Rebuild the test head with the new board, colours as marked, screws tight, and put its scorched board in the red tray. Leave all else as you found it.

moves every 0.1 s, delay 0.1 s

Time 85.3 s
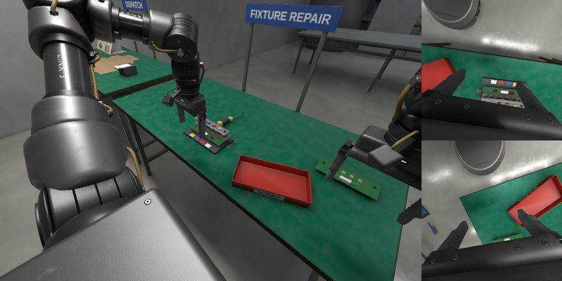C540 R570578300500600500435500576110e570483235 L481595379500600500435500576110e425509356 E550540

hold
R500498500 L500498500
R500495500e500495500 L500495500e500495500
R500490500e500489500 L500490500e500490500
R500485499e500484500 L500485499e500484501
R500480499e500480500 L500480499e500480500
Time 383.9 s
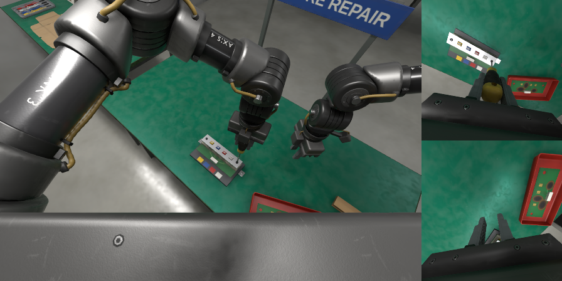C560 R572646319500600500500500400026e625549309 L525635322500600500584500446031e472534323 E500560

L500501499500555500500e499503501
L500501499500556500500e499503501
L499501500499556500500e501502500
L499501500499556500500e500500500
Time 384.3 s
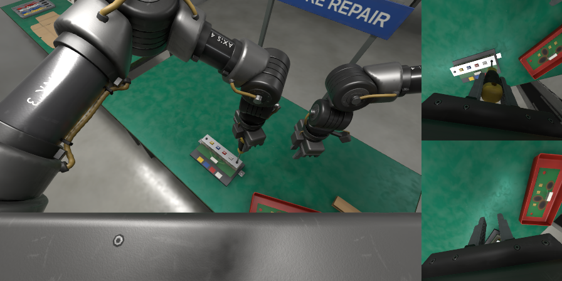C560 R572646319500600500500500400026e625549309 L525635321500600500521500402031e472534323 E500560

L499501500499555500500e499503501
L499501499500556500500
L499501499500556500500e500500500
L499501499500556500500e500504501
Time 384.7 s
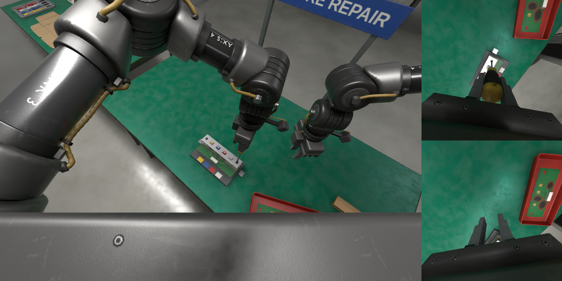C560 R572646319500600500500500400026e625549309 L525635321500600500445500416031e472534323 E500560

L500501500499555500500
L499501501499551500500
L499501500500534500500
hold
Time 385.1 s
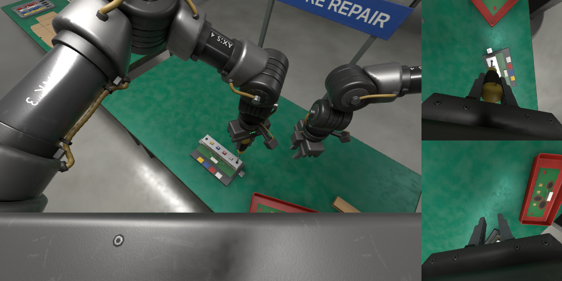C560 R572646320500600500500500400026e625549309 L525635321500600500402500479031e472532322 E500560

L500501500500502501500
hold
hold
L499498500500496500500
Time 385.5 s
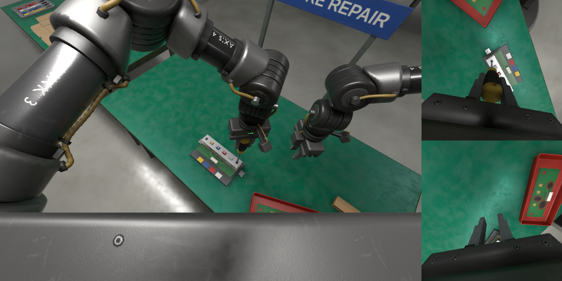C560 R572646319500600500500500400026e624549309 L524635321500600500400500491031e473531322 E500560

L500496500500490500500
L500496500500471500500
L500497500500453500500
L500499500500444500500
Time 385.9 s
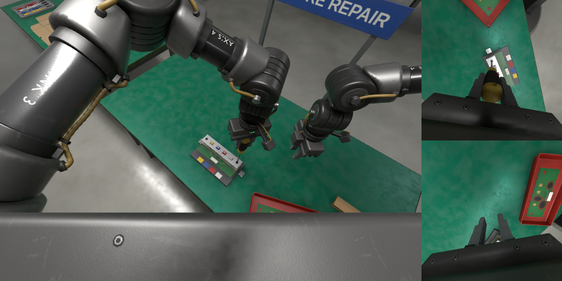C560 R572646319500600500500500400026e625549309 L525634321500600500404500473031e472532322 E500560

L500500500500442500500
L500500500500442500500
L500500500500442500500
L500499501501441500500
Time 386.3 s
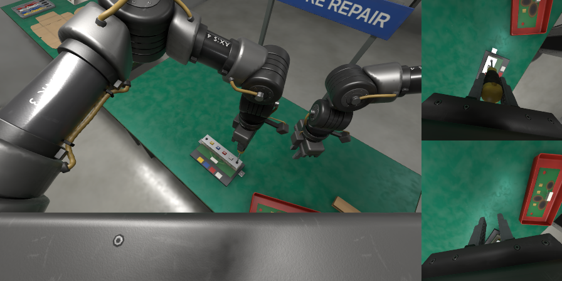C560 R572646319500600500500500400026e625549309 L525634321500600500453500412031e469538324 E500560

L500500500500442500500e499506501
L500500500500442500500
L499499500500442501500e502499499
L499499499500441500500e500501500
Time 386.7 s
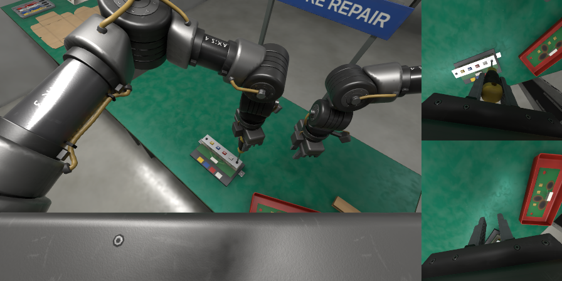C560 R572646319500600500500500400026e625549309 L525634322500600500534500406031e468542325 E500560

L500500500500441500500e501495499
L500500500500442500500
L499499500500442500500e501498499
L499500499500442500500e500500500
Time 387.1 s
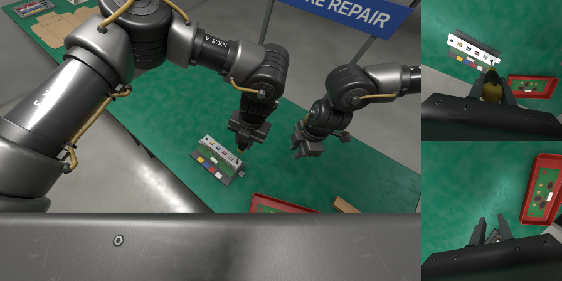C560 R572646319500600500500500400026e625549309 L525634322500600500593500462031e468542325 E500560

L499500500500441501500e502498499
L500500499500441500500e502500499
L500499499501441500500e499497500
L499499500500442500500e500501500
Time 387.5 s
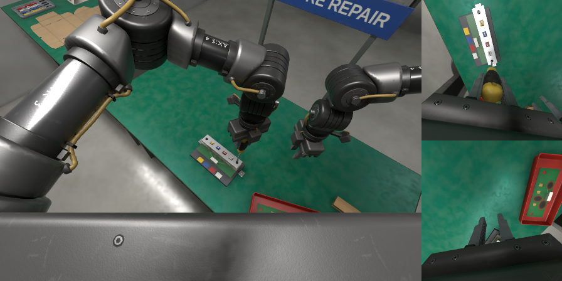C560 R572646319500600500500500400026e625549309 L524634321500600500590500544031e468542325 E500560

L499500500500442500500e500500500
L500500500500442500500e500500500
L500500499500445500500e500500500
L500502499500458500500
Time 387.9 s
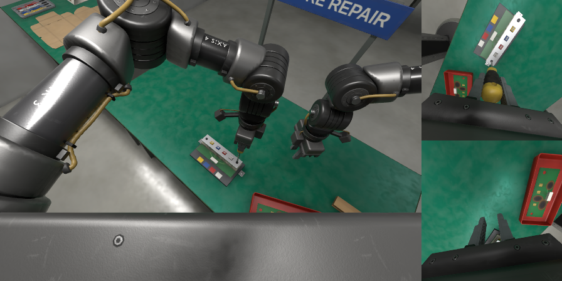C560 R572646319500600500500500400026e625549309 L524634321500600500529500596031e468541325 E500560

L500505499500477500500
L500504500500509500500e502498499
L499502500500538500500e503492498
L499501500500553500500
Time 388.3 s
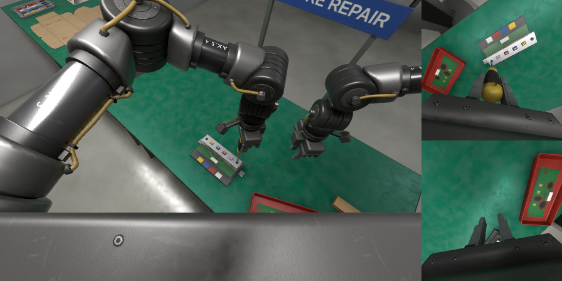C560 R572646319500600500500500400026e625549309 L524635321500600500497500600031e469543325 E500560

L500502500500556500500
L500501501500556500500
L500501500500556500500
L500501500500556500500
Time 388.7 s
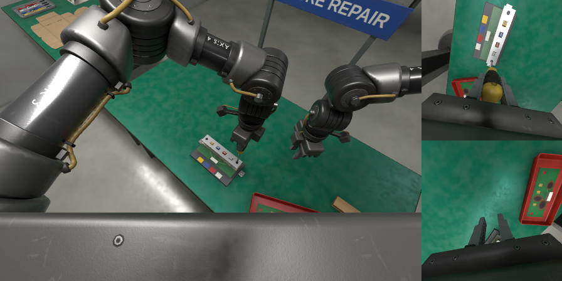C560 R572647320500600500500500400026e625549310 L524636322500600500567500574031e470538324 E500560

L500501500500556500500e504494497
L500502500500555500500
L500502500500555500500e500501500
L500501500500556500500
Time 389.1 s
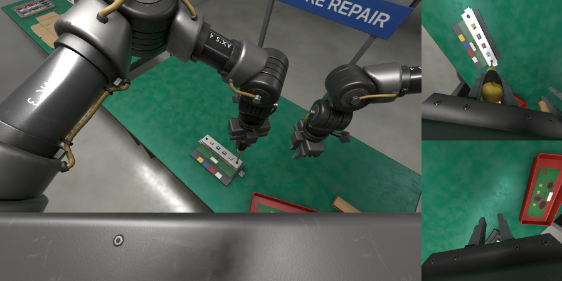C560 R572646319500600500500500400026e625549309 L524635322500600500600500504031e471534323 E500560

L500501500500556500500e501503500
L500501500500556500500e500505501
L500501500500555500500
L500501500499555500500e500500500
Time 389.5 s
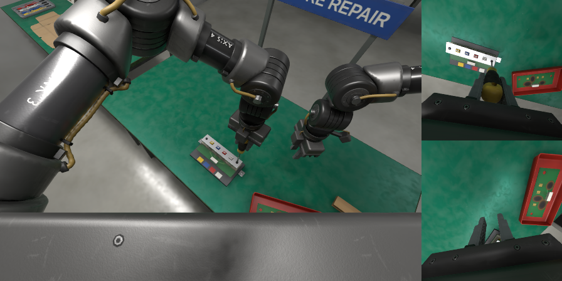C560 R572646319500600500500500400026e625549309 L525635321500600500572500431031e471534323 E500560

L500501500500556500500e501502500
L500501499500556500500e500505501
L499501500500556500500
L499501500499556500500e499502501
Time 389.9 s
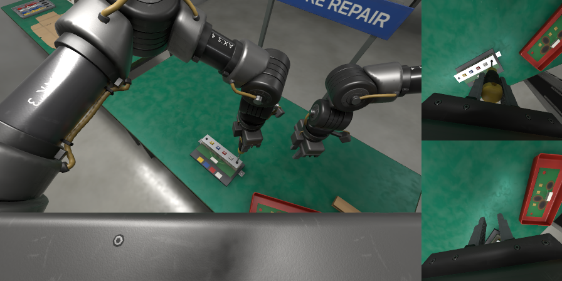C560 R572646320500600500500500400026e625549309 L525635321500600500501500400031e472534323 E500560

L499501500499555500500
L499501499500555500500e500500500
L499501499500556500500e501503500
L500501500500556500500
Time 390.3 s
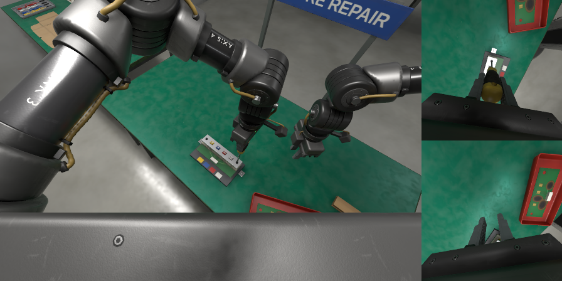C560 R572646320500600500500500400026e625549309 L525635321500600500430500429031e472533323 E500560

L500501500499552501500
L500501500500533500500
L499501499500513500500
hold
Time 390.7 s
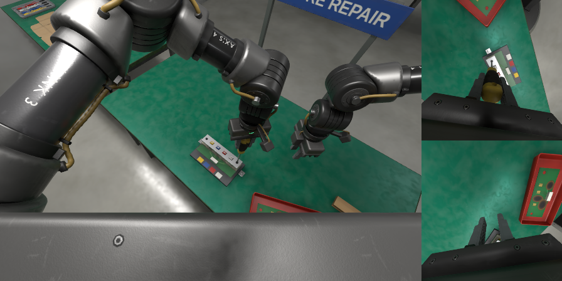C560 R572646320500600500500500400026e625549309 L525635321500600500401500489031e473531322 E500560

hold
L500498500500496500500
L500496500500490500500
L500496500500472500500
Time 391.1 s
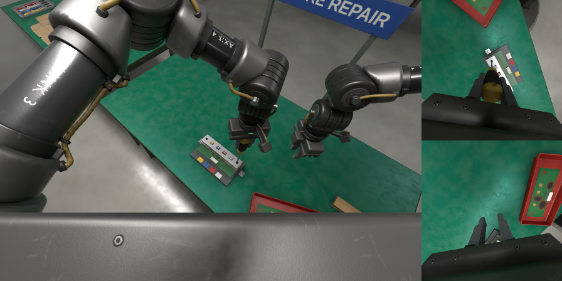C560 R572646319500600500500500400026e625549309 L525635321500600500401500489031e473531322 E500560

L500497500500453500500
L500499501500443500500
L500500501500442500500
L500500500500442500500
